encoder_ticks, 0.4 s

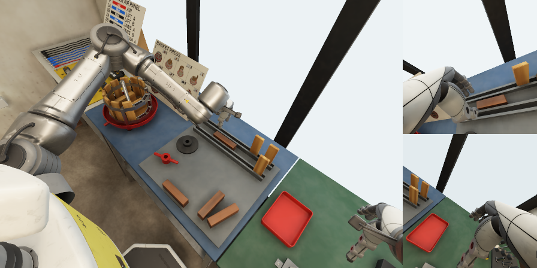R joints 69 95 -53 112 -96 67 -141, 558 -361 304, 0 0 -100, 100 0 0, 104, tips 9 -10 133, 25 112 135, 7 113 135, -11 113 131. L joints 95 53 -99 114 58 -75 109, 682 147 191, -1 1 -100, -94 -34 1, 35, tips 14 -25 134, 25 -77 136, 7 -76 135, -11 -44 71. Torso joints 748. Base. Camera 211 -175 782, 47 44 -77, 71 -70 3
2831,3129,1444,3322,952,2812,447,104,9,-10,133,25,112,135,7,113,135,-11,113,131,3134,2656,921,3349,2706,1195,3289,35,14,-25,134,25,-77,136,7,-76,135,-11,-44,71,748,0,0,2048

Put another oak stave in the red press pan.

2830,3129,1444,3322,953,2811,447,104,9,-10,133,25,112,135,7,113,135,-11,113,131,3136,2514,935,3182,2714,1272,3180,35,15,-24,134,25,-77,136,7,-76,135,-11,-44,71,748,0,0,2048
